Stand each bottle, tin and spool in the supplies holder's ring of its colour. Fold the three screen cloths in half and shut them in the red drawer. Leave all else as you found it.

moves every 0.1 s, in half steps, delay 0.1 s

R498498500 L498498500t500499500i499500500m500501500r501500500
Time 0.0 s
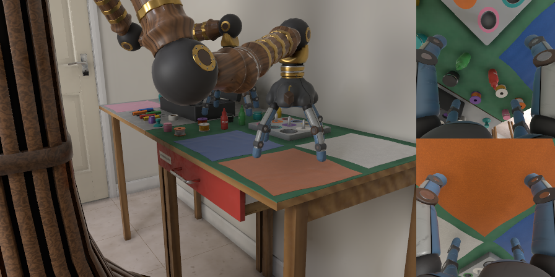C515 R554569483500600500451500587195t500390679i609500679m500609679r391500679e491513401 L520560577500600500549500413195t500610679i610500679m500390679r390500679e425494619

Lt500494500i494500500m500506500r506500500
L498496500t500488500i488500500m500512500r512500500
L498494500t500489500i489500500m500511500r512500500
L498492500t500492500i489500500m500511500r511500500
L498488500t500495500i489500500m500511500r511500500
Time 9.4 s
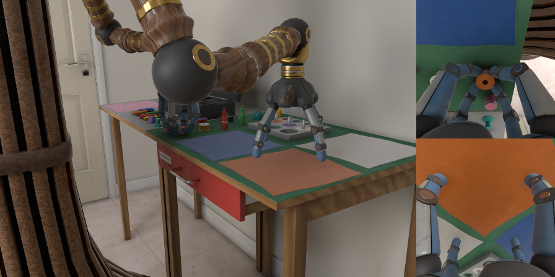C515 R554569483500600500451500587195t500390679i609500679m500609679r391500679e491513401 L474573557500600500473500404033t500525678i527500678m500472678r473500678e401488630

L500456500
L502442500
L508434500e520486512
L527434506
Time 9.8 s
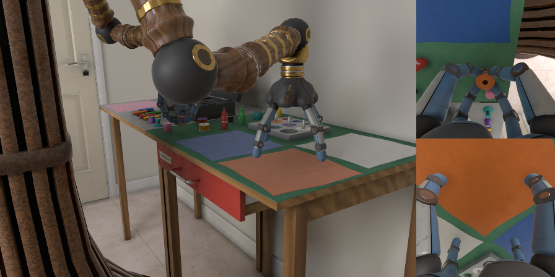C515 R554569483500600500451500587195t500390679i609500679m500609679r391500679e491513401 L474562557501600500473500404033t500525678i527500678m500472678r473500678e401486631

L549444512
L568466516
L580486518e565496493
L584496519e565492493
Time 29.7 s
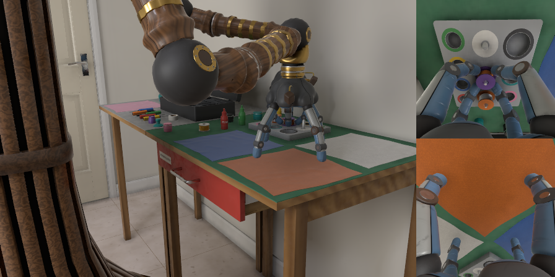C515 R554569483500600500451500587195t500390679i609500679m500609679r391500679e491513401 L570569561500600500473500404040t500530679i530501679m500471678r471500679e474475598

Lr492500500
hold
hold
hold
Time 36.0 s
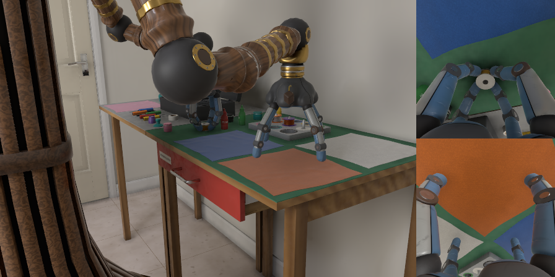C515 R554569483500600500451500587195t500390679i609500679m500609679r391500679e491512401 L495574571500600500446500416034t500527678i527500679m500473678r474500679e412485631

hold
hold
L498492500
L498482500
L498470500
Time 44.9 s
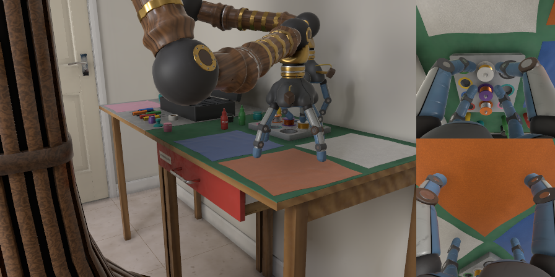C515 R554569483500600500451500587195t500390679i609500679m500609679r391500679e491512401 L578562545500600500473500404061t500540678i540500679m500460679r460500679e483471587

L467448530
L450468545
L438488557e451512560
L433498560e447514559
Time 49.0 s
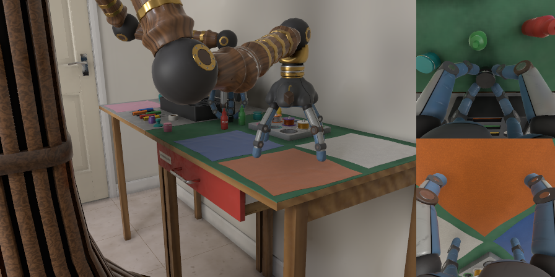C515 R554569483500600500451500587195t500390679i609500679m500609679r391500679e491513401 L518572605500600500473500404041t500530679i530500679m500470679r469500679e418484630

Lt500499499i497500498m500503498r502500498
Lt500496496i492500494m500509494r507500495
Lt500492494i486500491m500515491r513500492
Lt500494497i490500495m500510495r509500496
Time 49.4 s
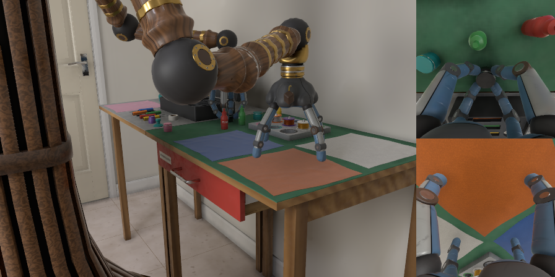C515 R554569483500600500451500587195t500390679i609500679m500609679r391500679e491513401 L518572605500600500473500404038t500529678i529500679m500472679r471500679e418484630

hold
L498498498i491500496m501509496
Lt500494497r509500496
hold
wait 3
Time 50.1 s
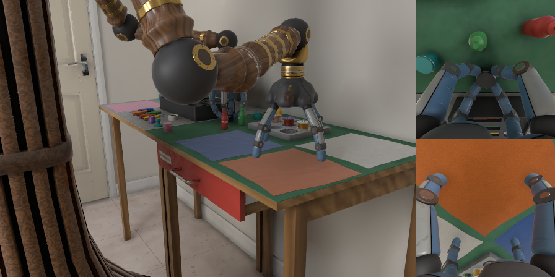C515 R554569483500600500451500587195t500390679i609500679m500609679r391500679e491513401 L518572605500600500473500404037t500529678i528500678m500472679r471500679e418484630

L498492500
L498482500
L498470500
L498458500
L498444500e507478518
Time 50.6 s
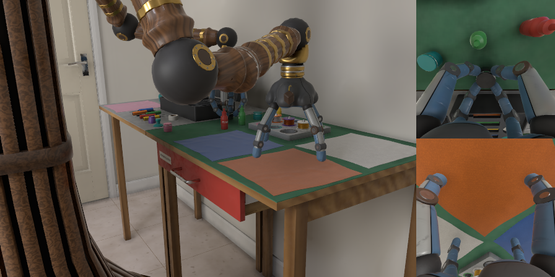C515 R554569483500600500451500587195t500390679i609500679m500609679r391500679e491513401 L518569605500600500473500404037t500529678i528500678m500472679r471500679e418484631

L500434498e510472520
L507430487e520474514
L518434473t500493496i489500495m501511494r511499494
L532456453t500491496i488500494m502513494r513499494
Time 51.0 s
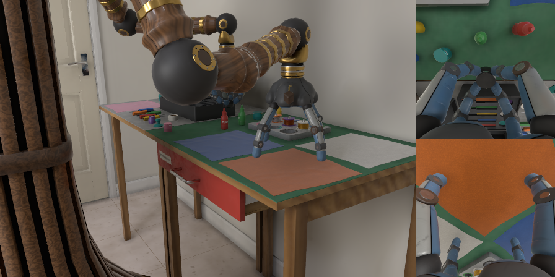C515 R554569483500600500451500587195t500390679i609500679m500609679r391500679e491513401 L519555604500600500473500404037t500529678i528500678m500472679r471500679e419479634

L546480436i487500494m501513493
L549494426r512500494e575500474
L551496427e573496474
L549498428m501513494e569500469
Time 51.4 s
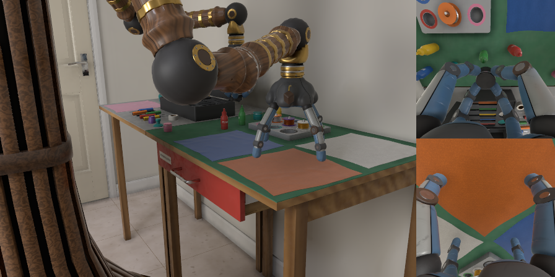C515 R554569483500600500451500587195t500390679i609500679m500609679r391500679e491513401 L528549591500600500473500404037t500529678i528501678m500472678r472500678e432478631

L549498428e568500465
L549498428e567498460
L549498428e566498458
L549500428e566496458
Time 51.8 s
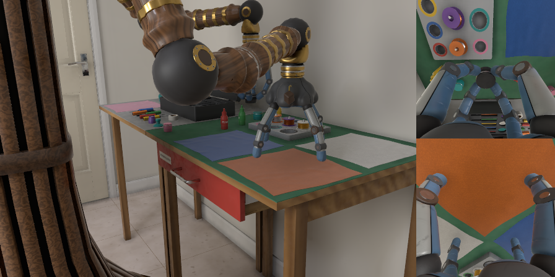C515 R554569483500600500451500587195t500390679i609500679m500609679r391500679e491513401 L539549575499600500473500404037t500529678i528501678m500472678r472500678e447477623

L549498428e564494456
L549496428e563492451
L547498430e561492449
L547498430e560490447
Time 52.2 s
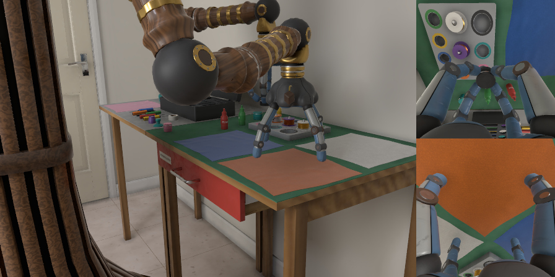C515 R554569483500600500451500587195t500390679i609500679m500609679r391500679e491513401 L551549559499600500473500404037t500529678i528501678m500472678r472500678e461476612

L549500430e558488444
L546508434e552490443
L538520442e544496444
L523540466e523506458
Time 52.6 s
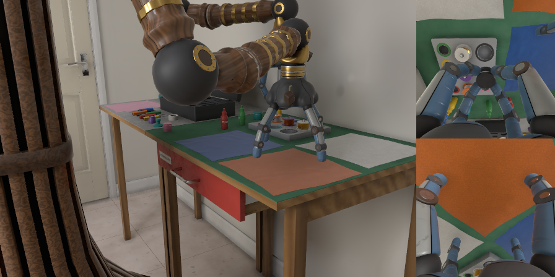C515 R554569483500600500451500587195t500390679i609500679m500609679r391500679e491513401 L561550543499600500473500404037t500529678i528501678m500472678r472500678e474474599

L508556489e506516473
L498556502e497520483
L495544503
L496530501
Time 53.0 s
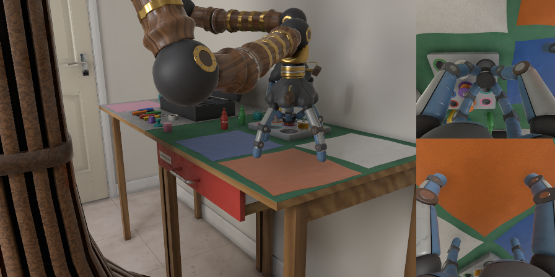C515 R554569483500600500451500587195t500390679i609500679m500609679r391500679e491513401 L565559538499600500473500404037t500529678i528501678m500472678r472500678e477476592

L498516502
L498506502
hold
hold
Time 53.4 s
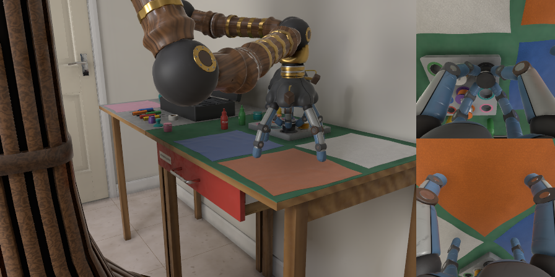C515 R554569483500600500451500587195t500390679i609500679m500609679r391500679e491513401 L565565538500600500473500404037t500529678i528501678m500472678r472500678e476478591

L498498502
hold
Li486501494r512501495
L496500501
L496502501
L496504501
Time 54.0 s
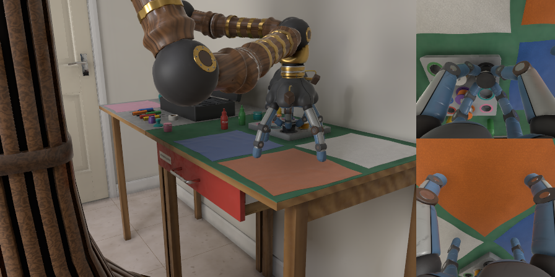C515 R554569483500600500451500587195t500390679i609500679m500609679r391500679e491513401 L565566538500600500473500404037t500529678i528501678m500473678r472500678e476478591

L498504502
L498504502
L496506501
L496506499
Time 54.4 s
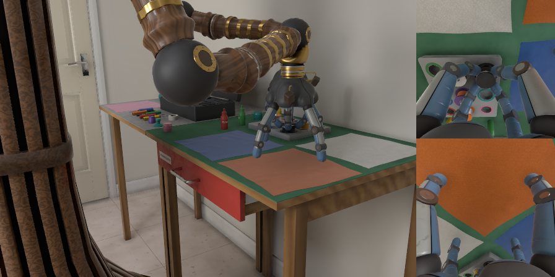C515 R554569483500600500451500587195t500390679i609500679m500609679r391500679e491513401 L565567538500600500473500404037t500529678i528501678m500473678r472500678e476479591

L498504500
L498504500
L496504501
L496504501
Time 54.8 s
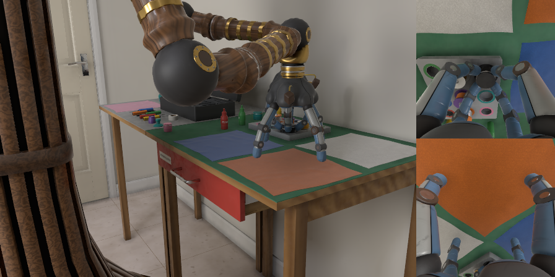C515 R554569483500600500451500587195t500390679i609500679m500609679r391500679e491513401 L565569538500600500473500404037t500529678i528501678m500473678r472500678e475479590

L498502500
L498502500
hold
L498498502
hold
Lt500490495i487500494m501512495
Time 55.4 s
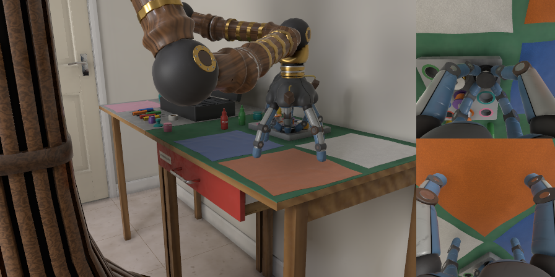C515 R554569483500600500451500587195t500390679i609500679m500609679r391500679e491513401 L564569538500600500473500404037t500529678i528501678m500473678r472500678e475480590

hold
hold
hold
Lt500493497i490500496m501508497r508501497
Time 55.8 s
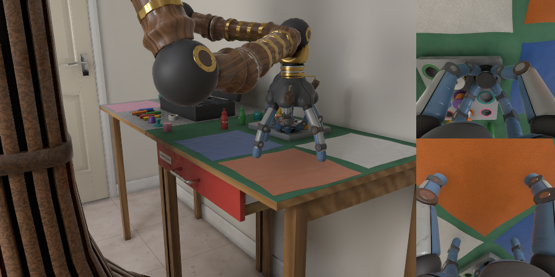C515 R554569483500600500451500587195t500390679i609500679m500609679r391500679e491513401 L564569538500600500473500404037t500529678i528501678m500473678r472500678e475480590

Lt500498499i497500499m500503499r503500499
Lt500501500i501500500m500499500r499500500
Lt500501500i501500500m500499500r499500500
Lt500502500i502500500m500498500r498500500
Lt500502500i503500500m500497500r498500500
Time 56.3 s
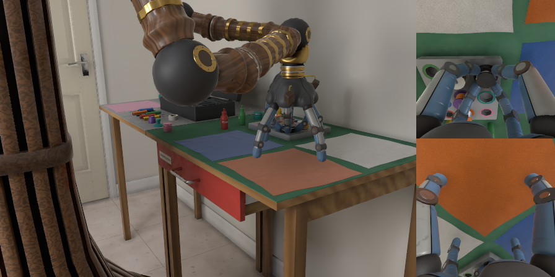C515 R554569483500600500451500587195t500390679i609500679m500609679r391500679e491513401 L565569538500600500473500404040t500531678i529501679m500471679r470500679e475480590

Lt500506500i508500500m500492500r493500500
Li509499500m500491500r492500500
Li508499500m500491500r492500500
Li506499500m500496500r497500500
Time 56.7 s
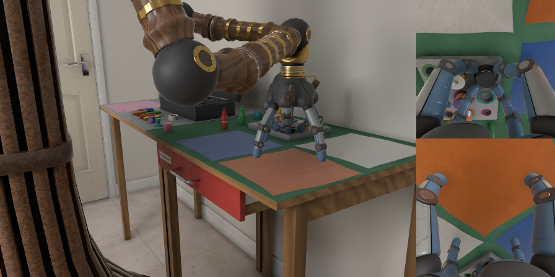C515 R554569483500600500451500587195t500390679i609500679m500609679r391500679e491513401 L565569538500600500473500404053t500536678i537500678m500464678r464500678e475480590

Li501500501m500500501
Li499500500m500501500
Lt500497499i494500498m500505498r505500498
Lt500493497i490500496m500510496r510500496
Li490500497
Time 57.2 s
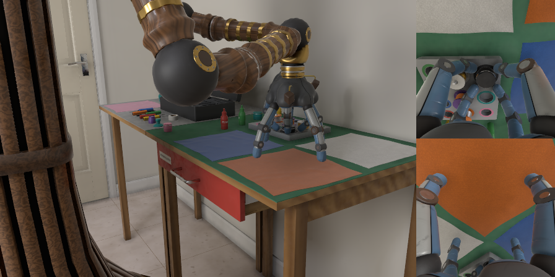C515 R554569483500600500451500587195t500390679i609500679m500609679r391500679e491513401 L565569538500600500473500404052t500535678i536500677m500464677r464500677e475480590

Lt500496499i495500499r505500499
Lt500506503i506500503m500493503r493500504
Lt500508503i509500504r491500504
Lt500506502i507500503m500493503
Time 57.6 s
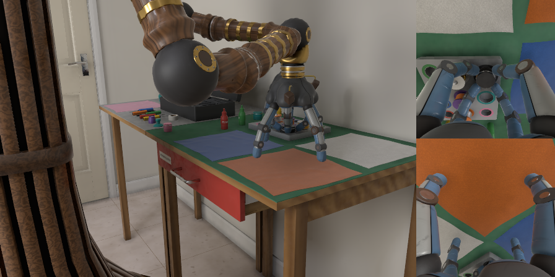C515 R554569483500600500451500587195t500390679i609500679m500609679r391500679e491513401 L565569538500600500473500404048t500534678i533500677m500467677r467500677e475480590

Lr497500501
hold
L498496500
L498488500
L498474502
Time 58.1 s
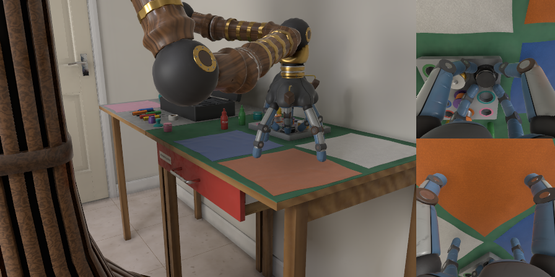C515 R554569483500600500451500587195t500390679i609500679m500609679r391500679e491513401 L565569538500600500473500404056t500538679i537500679m500463679r462500679e475479590

L496460501
L495446503i499500500
L497434505e509476518
L491438525e500476529
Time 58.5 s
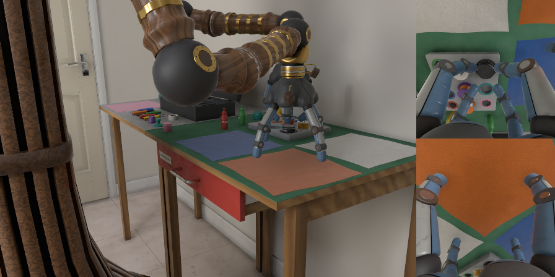C515 R554569483500600500451500587195t500390679i609500679m500609679r391500679e491513401 L564559539500600500473500404056t500538679i538500679m500463679r462500679e475478592

L485450552500498502500e486484538
L481470574500492502500e473494544
L477488585500486500500e467500544
L476498587500482500500e461504541
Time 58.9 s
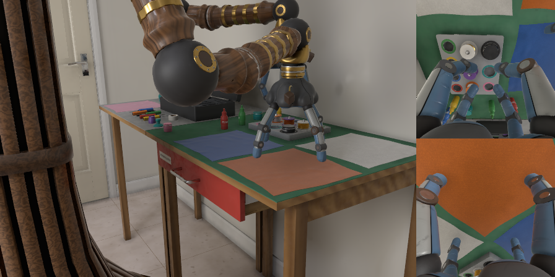C515 R554569483500600500451500587195t500390679i609500679m500609679r391500679e491513401 L562550548500600500476500403056t500538679i537500679m500463679r462500679e472475601

L476498587500482502500e462504537
L476498587500482502500e465504534
L476500587500482500500e463504533
L476500587502482500500e463502531
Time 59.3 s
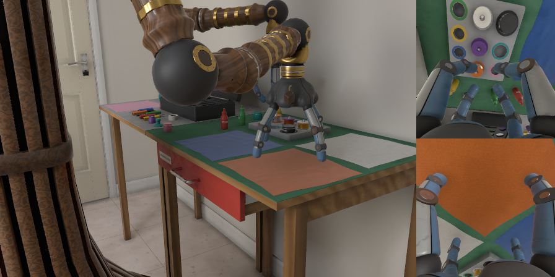C515 R554569483500600500451500587195t500390679i609500679m500609679r391500679e491513401 L558550568500600499489499401056t500538679i537500679m500463679r462500679e462476611

L476498589502482500500e465500530
L476498589500482500500e468498528
L476498587500482500500e468498526
L476498587500486500500e471496525
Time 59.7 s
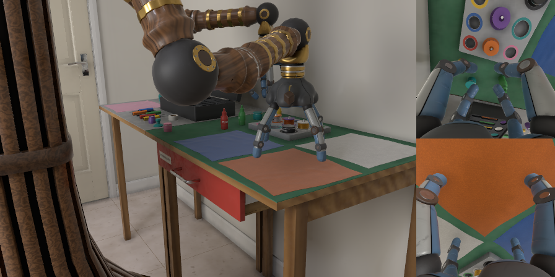C515 R554569483500600500451500587195t500390679i609500679m500609679r391500679e491513401 L554550587500600500503500400056t500538679i537500679m500463679r462500679e453477619

L476500587502492500500e473494523
L478514577502496500500e478496516
L481538564e485506505
L487558542e495512495
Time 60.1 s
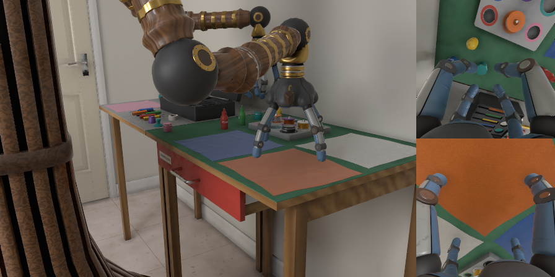C515 R554569483500600500451500587195t500390679i609500679m500609679r391500679e491513401 L549553608500600500510500401056t500538679i537500679m500463679r462500679e446476624

L494566517e503518484
L498562502e508518479
L499554496e510516482
L498538498
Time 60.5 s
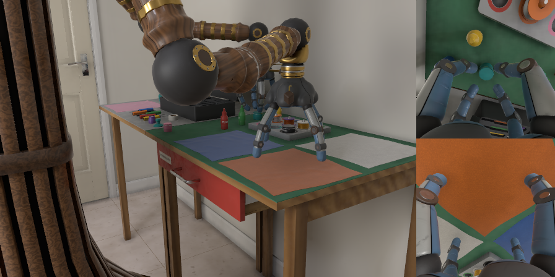C515 R554569483500600500451500587195t500390679i609500679m500609679r391500679e491513401 L549567612500600500510500401056t500538679i537500679m500463679r462500679e445480622

L496522499
L496510499
hold
hold
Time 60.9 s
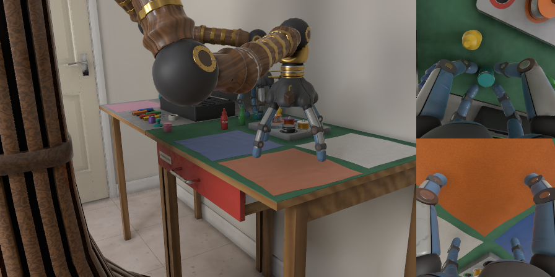C515 R554569483500600500451500587195t500390679i609500679m500609679r391500679e491513401 L548572612500600500510500401056t500538679i537500679m500463679r462500679e446482620

Lt500499500i499500500r501500500
L498500500t500494500i493500500m500506500r507500500
Lt500488500i488500500m500511500r512500500
Lt500488500i487500500m500512500r513500500
Lt500488500i487500500m500512500r513500500
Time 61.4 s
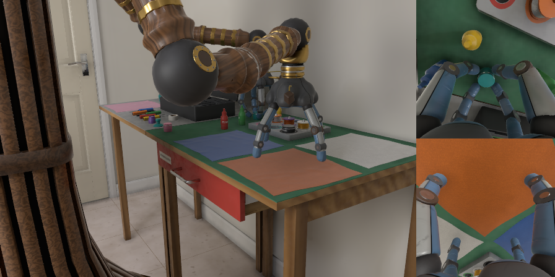C515 R554569483500600500451500587195t500390679i609500679m500609679r391500679e491513401 L549572612500600500510500401045t500532679i531500680m500467679r468500679e446482620

Lt500501500i493500499m500511500r506500499
Lt500498498i494500497m500504498r505500497
Lt500493495i489500493m500508494r511500493
Lt500488494i484499490m500512491r516499491
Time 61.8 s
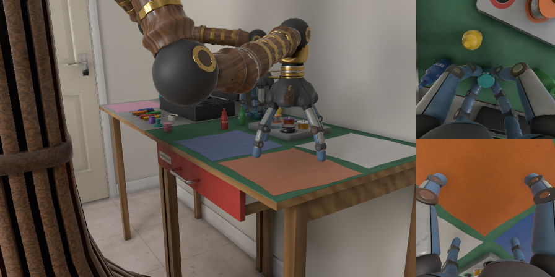C515 R554569483500600500451500587195t500390679i609500679m500609679r391500679e491513401 L548572612500600500510500401032t500526679i525501680m500475680r474501680e446482620

Lm500513492
hold
Lt500491496
hold
hold
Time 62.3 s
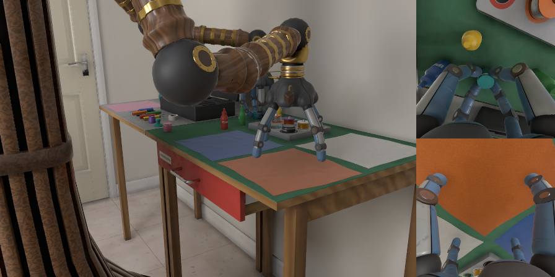C515 R554569483500600500451500587195t500390679i609500679m500609679r391500679e491513401 L548572612500600500510500401030t500525678i524500679m500475678r475500679e446482620

hold
hold
L498490500
L498478500
L498462500
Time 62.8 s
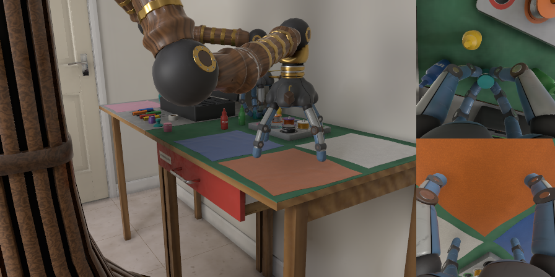C515 R554569483500600500451500587195t500390679i609500679m500609679r391500679e491513401 L549571612500600500510500401030t500525678i524500679m500475678r475500679e445482620

L498448500
L498434500e505474517
L499424494e508470520
L503428474500506502500e514474511
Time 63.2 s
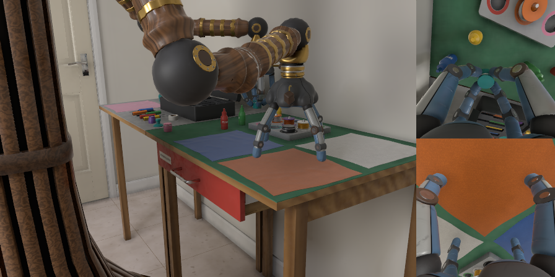C515 R554569483500600500451500587195t500390679i609500679m500609679r391500679e491513401 L549559612501600500510500401030t500525678i524500679m500475678r475500679e444479623

L506442448498512502500i485501493r516501492e522482500
L509466426500516500500e527492489
L511488415500518500500e533500480
L512498411500518502500e536502475
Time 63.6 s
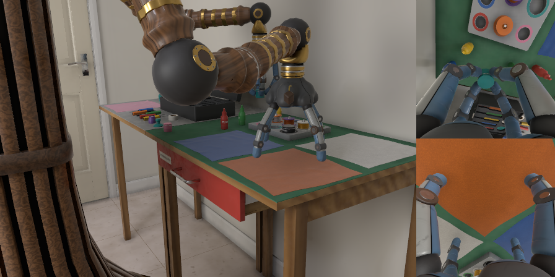C515 R554569483500600500451500587195t500390679i609500679m500609679r391500679e491513401 L550549599501600500501500400030t500525678i524500679m500475678r475500679e447475624

L511498413500518502500e538502471
L509500412498516500500e536502471
L509498412498516500500e536500471
L509498412500518500500e539500467
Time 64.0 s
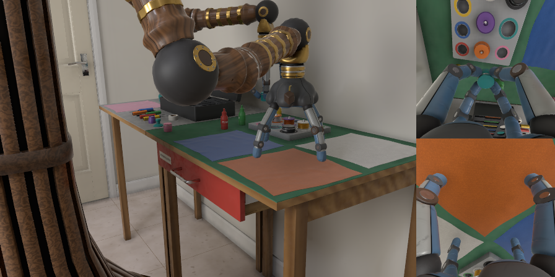C515 R554569483500600500451500587195t500390679i609500679m500609679r391500679e491513401 L553549580500600500488500401030t500525678i524500679m500475678r475500679e454476619

L511500413500518500500e542500466
L511502413498516500500e540500463
L510508418498514500500e536502462
L506534442e524510464
